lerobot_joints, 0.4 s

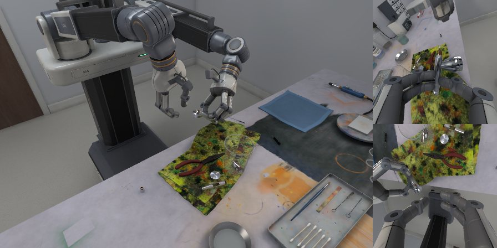R joints -5 100 248 15 -104 91, 686 -57 170, -8 24 -97, 10 -96 -25, 21, tips 0 -20 145, 12 18 146, -12 19 147. L joints 4 86 170 52 -72 -22, 718 34 101, 32 -73 -60, -91 -6 -42, 5, tips 0 15 130, 12 -7 131, -12 -7 131. Torso joints 596. Camera 1149 -351 543, -65 44 -62, 59 81 -3
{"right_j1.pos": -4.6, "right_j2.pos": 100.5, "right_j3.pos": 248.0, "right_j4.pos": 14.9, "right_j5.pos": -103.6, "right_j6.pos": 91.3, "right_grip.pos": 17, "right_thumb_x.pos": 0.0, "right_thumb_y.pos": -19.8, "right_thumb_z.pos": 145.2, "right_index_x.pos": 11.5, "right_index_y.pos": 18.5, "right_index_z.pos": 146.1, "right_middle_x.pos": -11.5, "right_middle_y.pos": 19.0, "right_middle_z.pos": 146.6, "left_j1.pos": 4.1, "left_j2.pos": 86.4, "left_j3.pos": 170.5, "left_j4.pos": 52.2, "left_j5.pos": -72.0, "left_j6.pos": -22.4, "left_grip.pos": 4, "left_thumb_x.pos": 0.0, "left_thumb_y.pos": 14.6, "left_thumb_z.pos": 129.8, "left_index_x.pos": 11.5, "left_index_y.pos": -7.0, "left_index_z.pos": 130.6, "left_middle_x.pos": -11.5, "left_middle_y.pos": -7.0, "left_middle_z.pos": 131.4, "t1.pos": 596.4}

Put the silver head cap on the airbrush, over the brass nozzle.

{"right_j1.pos": -2.1, "right_j2.pos": 98.8, "right_j3.pos": 254.3, "right_j4.pos": 8.6, "right_j5.pos": -102.2, "right_j6.pos": 71.2, "right_grip.pos": 17, "right_thumb_x.pos": 0.0, "right_thumb_y.pos": -19.9, "right_thumb_z.pos": 145.1, "right_index_x.pos": 11.5, "right_index_y.pos": 18.8, "right_index_z.pos": 146.1, "right_middle_x.pos": -11.5, "right_middle_y.pos": 19.2, "right_middle_z.pos": 146.5, "left_j1.pos": 4.1, "left_j2.pos": 86.5, "left_j3.pos": 170.3, "left_j4.pos": 52.2, "left_j5.pos": -72.0, "left_j6.pos": -22.4, "left_grip.pos": 0, "left_thumb_x.pos": 0.0, "left_thumb_y.pos": -3.6, "left_thumb_z.pos": 117.7, "left_index_x.pos": 11.5, "left_index_y.pos": 11.8, "left_index_z.pos": 113.9, "left_middle_x.pos": -11.5, "left_middle_y.pos": 8.8, "left_middle_z.pos": 121.1, "t1.pos": 596.4}
